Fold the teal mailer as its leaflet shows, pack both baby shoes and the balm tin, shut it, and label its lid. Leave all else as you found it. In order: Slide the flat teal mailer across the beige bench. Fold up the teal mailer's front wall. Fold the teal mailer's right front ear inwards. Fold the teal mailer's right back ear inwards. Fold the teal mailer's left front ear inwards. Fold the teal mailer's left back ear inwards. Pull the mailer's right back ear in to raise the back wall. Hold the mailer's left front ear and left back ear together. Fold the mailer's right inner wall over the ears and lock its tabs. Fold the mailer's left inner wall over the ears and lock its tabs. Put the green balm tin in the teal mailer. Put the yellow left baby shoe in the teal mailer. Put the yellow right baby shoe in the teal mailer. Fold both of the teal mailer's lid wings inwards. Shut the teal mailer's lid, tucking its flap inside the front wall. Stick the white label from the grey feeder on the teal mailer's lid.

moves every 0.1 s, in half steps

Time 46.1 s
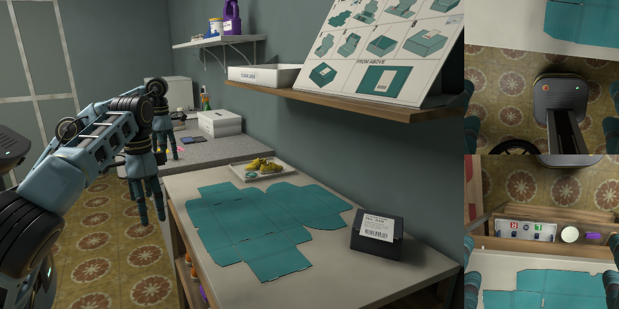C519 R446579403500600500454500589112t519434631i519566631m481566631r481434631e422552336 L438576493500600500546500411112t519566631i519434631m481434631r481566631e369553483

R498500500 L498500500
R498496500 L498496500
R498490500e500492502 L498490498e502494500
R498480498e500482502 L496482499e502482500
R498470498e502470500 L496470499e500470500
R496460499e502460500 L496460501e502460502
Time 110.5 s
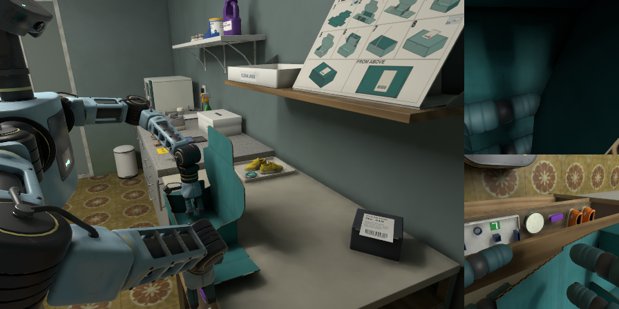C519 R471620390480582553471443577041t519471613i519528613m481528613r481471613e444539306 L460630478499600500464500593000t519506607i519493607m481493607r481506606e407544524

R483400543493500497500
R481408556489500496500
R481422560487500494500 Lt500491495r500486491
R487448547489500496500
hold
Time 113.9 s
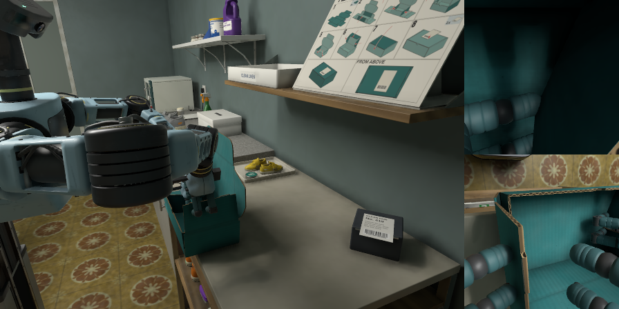C519 R473593426486592536467462586041t519472612i519528613m481528613r481472612e467527333 L460630478500600500464500593000t519506607i519493607m481493607r481506607e407544524

R472514567528496510500t500499501
R475522559537498514500
R484532537543500517500r500499501
R492536515546500519500
R506528487543500517500
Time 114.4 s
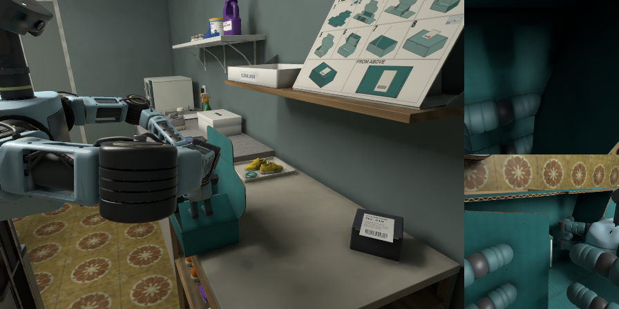C519 R468597437477580556471439574041t519472613i519528613m481528613r481472613e468534334 L460630478500600500464500593000t519506607i519493607m481493607r481506607e408543524

R516518461539500514500
R523510442530502509500
R524512435521502507500
R521524444
R516538461504500501500r500499500
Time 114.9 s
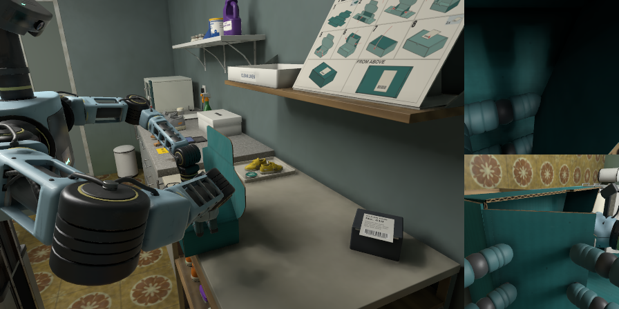C519 R472600427472565571476424560041t519471613i519529613m481528613r481471613e460542321 L460630478500600500464500593000t519506607i519493607m481493607r481506607e407543524

R507548481493500497500
R500552498485500494500
R492542513472500490500
R491530520463500486500
R491520520457500483500
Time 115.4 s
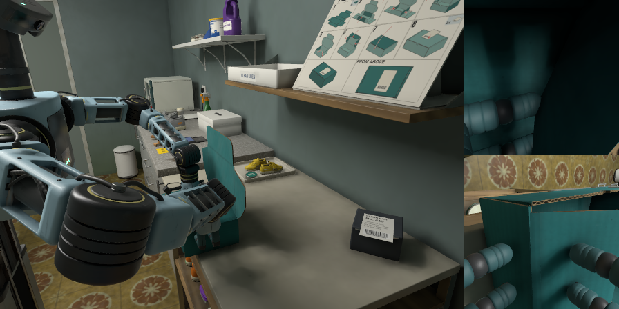C519 R473609426475573563473432568041t519471613i519528613m481528613r481471613e462542324 L460630478500600500464500593000t519506607i519493607m481493607r481506607e408543524

R493514517452500481500
R494512513452500481500e539458569
R497512509452500479500i500501501e536458573
R497512507452500479500m500501501e533458578
R499512504452500481500
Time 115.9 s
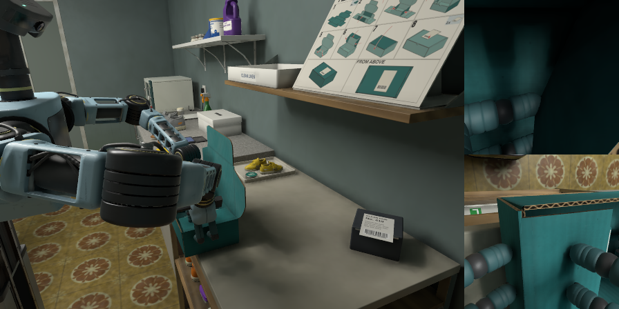C519 R472613427485592536466461585042t519471613i519529613m481528613r481471613e469535337 L460630478500600500464500593000t519506607i519493607m481493607r481506607e407544524

R499518504452500481500
R498524502454500481500
R498536502456500481500
R498544502463500484500t500503497r500503497
R500546500474500490500
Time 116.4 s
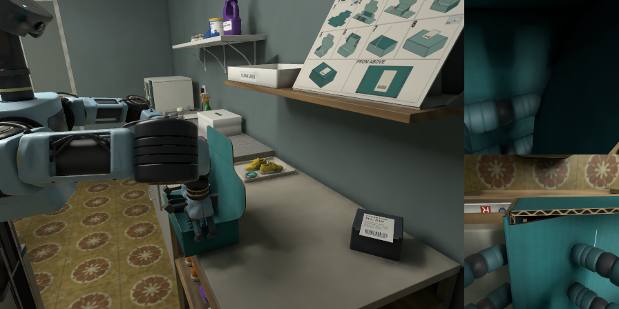C519 R472618427498600506463494593041t519472613i519529613m481529613r481472613e473531354 L460630478500600500464500593000t519506607i519493607m481493607r481506607e407544524

R500542500485500494500r500501500
R500534498491500495500t500503500i500493497m500493497r500505499
R500528498491500495500i500492497m500492497
R499522496491500495500t500504499i500492496m500492496r500507497
R499516496489500496500t500504497r500507496
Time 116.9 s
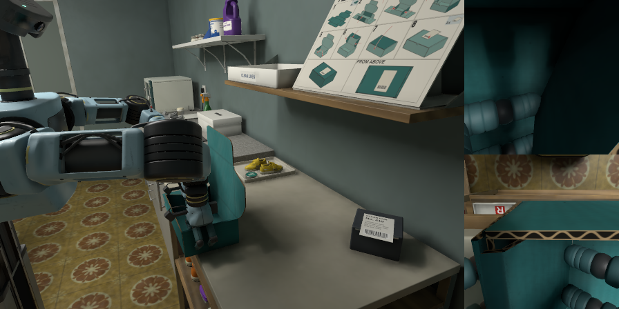C519 R473625426502600497463504593031t519475611i519522610m481522610r481476611e474533361 L460630478500600500464500593000t519506607i519493607m481493607r481506607e407544524

R499512496t500505496i500496497m500496497r500508495
R499510496t500507496i500493496m500493496r500510495
R501508496t500507497
R501506496502500502500i500494497m500494497r500509496
R501504496507500505500i500494497m500494497
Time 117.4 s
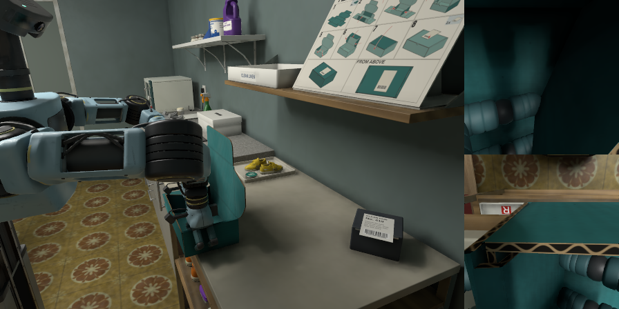C519 R473626425503600494463507593022t519481607i519519607m481519607r481481607e474534362 L460630478500600500464500593000t519506607i519493607m481493607r481506607e407544524

R501504496515500506500i500493497m500493497r500508496
R501504494522500509500t500505498r500508496
R501504494526500510500i500492496m500492496r500508496
R501504494528500512500i500491495m500491495r500508496
R501502494528500512500t500503498i500490495m500490495r500507497e493508444
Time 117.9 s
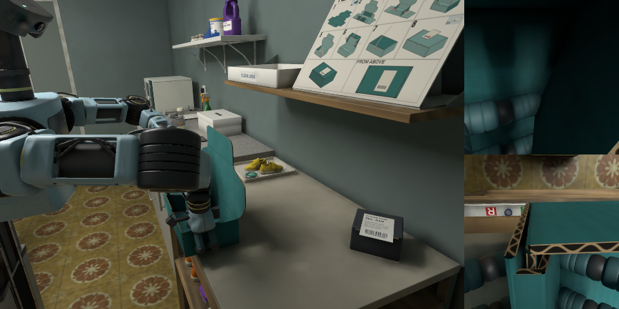C519 R473627424498600507463493593018t519484607i519518607m481518607r481485605e473535353 L460630478500600500464500593000t519506607i519493607m481493607r481506607e407544524

R501502496524500510500t500503498i500491494m500490494
R501500496519500507500i500491494
Rt500503497
Ri500492494m500492494r500504500
Rt500503497m500492494
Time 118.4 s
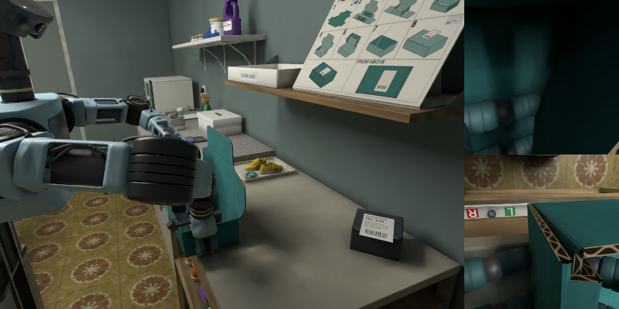C519 R474627424493598518464481591012t519486606i519514606m481514606r481488603e472536347 L460630478500600500464500593000t519506607i519493607m481493607r481506607e407544524

hold
R500498500502498502500
Rt500507496i500490495m500489494r500508500
Ri500490495
Rt500506496r500508499
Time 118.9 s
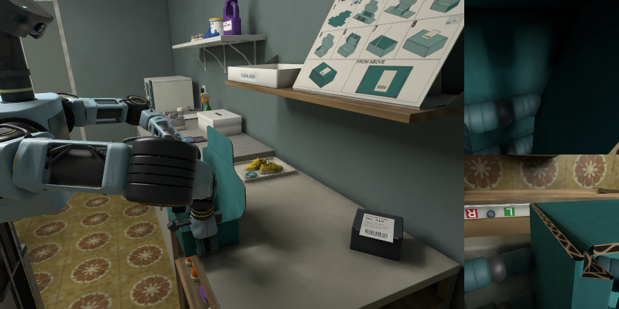C519 R474627424493598519464480591005t519490605i519511606m481511606r481490604e472536347 L460630478500600500464500593000t519506607i519493607m481493607r481506607e407544524

R498500500494500499500t500503498i500494496m500493495r500505500
R498504500481500495500t500501499i500496497m500495496r500503501
R498506500472500490500t500501500i500497498m500496497r500501502
R498508500470500489500t500500501i500498499m500497498r500500502
R498510500472500490500i500499500m500498499r500499503
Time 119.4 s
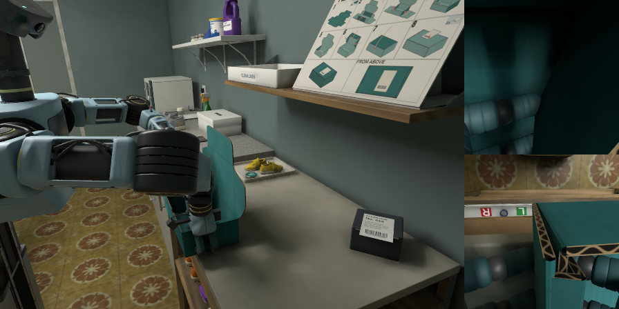C519 R474627423497600507463492593005t519489606i519511606m481511606r481490606e473535353 L460630478500600500464500593000t519506607i519493607m481493607r481506607e407544524

R498514500478498491500m500499499
R498514500485498494500t500499500i500500501r500500501
R498516500i500501501m500500501
R498514500m500501501
R498514500
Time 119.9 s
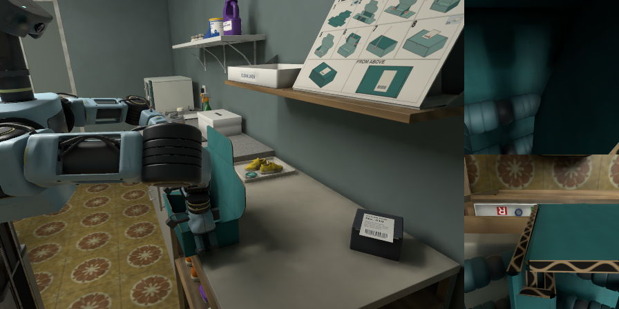C519 R474628423501600497463503593008t519488607i519512607m481511606r481488608e474534359 L460630478500600500464500593000t519506607i519493607m481493607r481506607e407544524

Rt500500501r500502499
Rt500501501i500498499m500498500r500503498
hold
Rr500502499
Ri500499500m500499500
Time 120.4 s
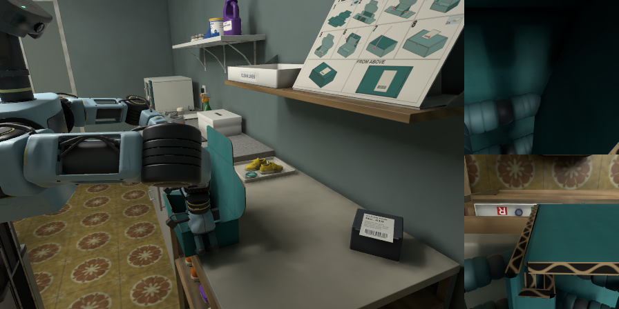C519 R474628423501600497463503593007t519488608i519511607m481511607r481488608e474534359 L460630478500600500464500593000t519506607i519493607m481493607r481506607e407544524

hold
R498510500 L497508505t500493496i500515485m500514487r500489493
R498498500502500502500r500501500 L493502509t500498499i500506495m500505496r500496498
R498484502505500503500t500499500i500501500m500501500r500499500 L492494515t500501500i500499500m500499500r500501500
R498482502t500497500i500503500m500503500r500497500 L491486520t500503500i500497500m500497500r500503500
R500480502t500494500i500505500m500505500r500495500 L489480520500498500500t500505500i500496500m500496500r500505500
R507464503502500500500t500490500i500511500m500512500r500489500 L489474518t500516501i500484501m500484501r500517501
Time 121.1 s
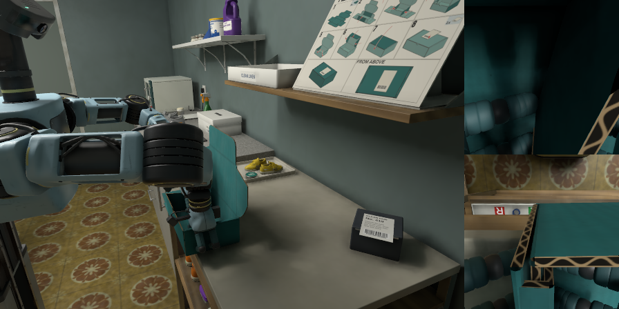C519 R474626424500600499463501593013t519485608i519514608m481514607r481486608e474533357 L459629481500600500464500593004t519510607i519490608m481490608r481510607e405543526

R515442508t500491501i500510501m500510501r500490501 L490468516t500520505i500481505m500481505r500521506
R529410518m500507501 L492444513t500515505i500485505m500485505r500515506
R536392535 L488416512498500498500
R522408573e499462555 L473394519493500497500
R503446607 L452390530483500495500r500501500
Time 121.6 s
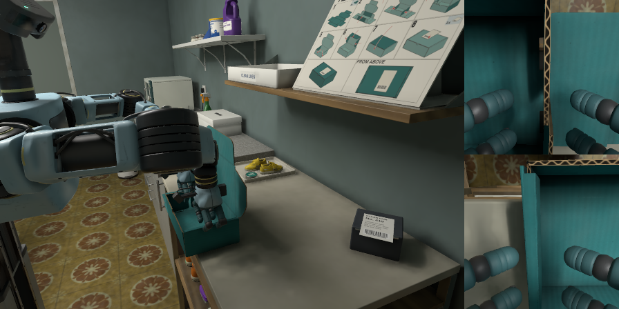C519 R480610429500600500463500593031t519476609i519524609m481523608r481476609e473527358 L457616484501600499463501593041t519529613i519472613m481472613r481528613e400537530

R488514611 L424418555466500487500
R483570594 L399456577450500482500
R485606557 L383496592446500478500
R488612528 L381524594448500480500
R495598507 L389548591452500481500
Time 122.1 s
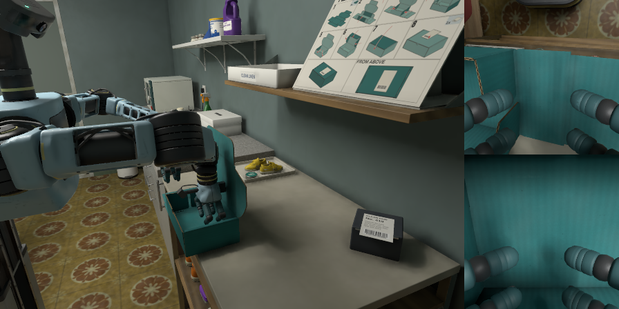C519 R478620446500600499463501593031t519476609i519524609m481524608r481476609e472534376 L438607498512594469465533588041t519529613i519471613m481471613r481529613e362537541

R498576498 L404564584457500483500
R499548496 L432572570465500485500
L460572551474500490500
L480554529487500494500
Rm500501501
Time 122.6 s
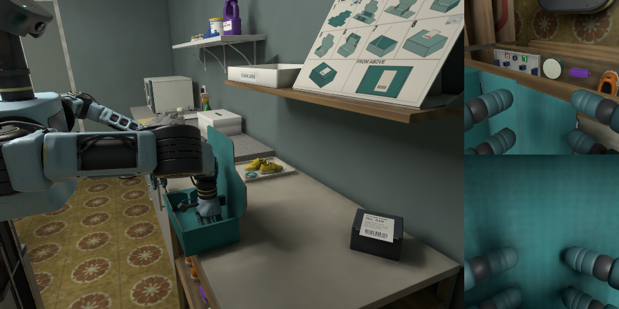C519 R477630446500600500463500593031t519476608i519524608m481524608r481476608e472539378 L425620511521582447469557576041t519529613i519471613m481471613r481529613e346539539

Ri500500501
Rt500500501
Ri500501501 L500500498500500500500
hold
Rt500499501r500499501
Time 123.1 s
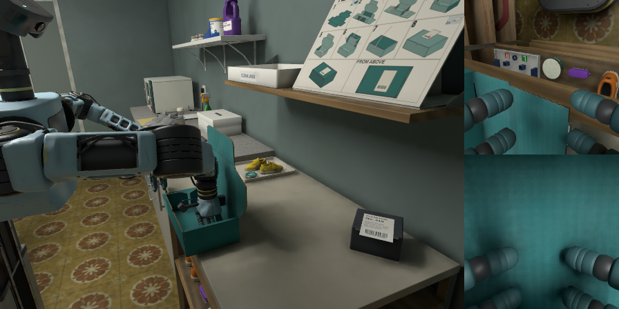C519 R477630446500600500463500593031t519476608i519524608m481524608r481476608e472539379 L425622511521582447470557576041t519529613i519471613m481471613r481529613e346539539

Ri500501502m500501502
Rt500499502r500499502 L499512496
L499538494500498500500
L502552486
Rm500502501 L508544472
L514522463
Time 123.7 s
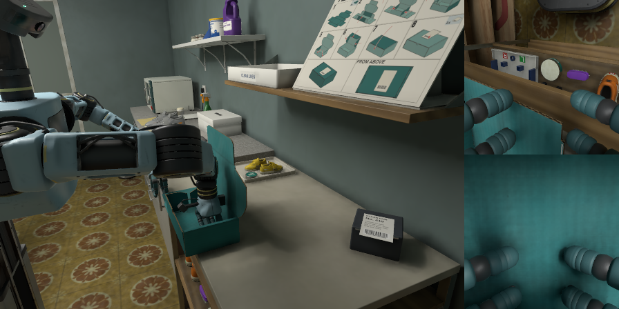C519 R477629446500600500463500593031t519476609i519523609m481523609r481476609e472539379 L425628510522582447469558576041t519529613i519471613m481471613r481529613e350541540

L516504459
L513486466
Ri500502501m500502501 L509466478
Rt500499501r500499501 L506440485
L506418485
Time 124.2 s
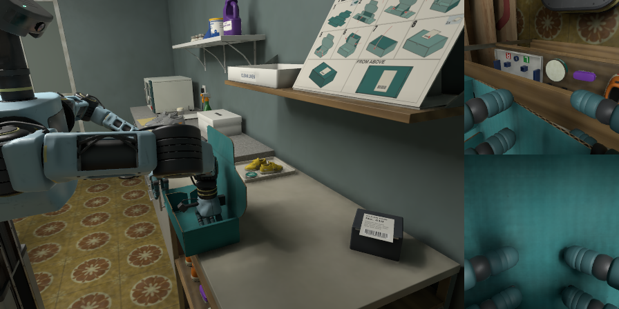C519 R477629446500600500463500593031t519476609i519524609m481524609r481476609e472539379 L427625504522582447469557576041t519529613i519471613m481471613r481529613e350541540

L510406474502500502500
Rm500503501 L514400463505500503500
L521404452509500505500
L526414445513500506500
L534438458513500506500
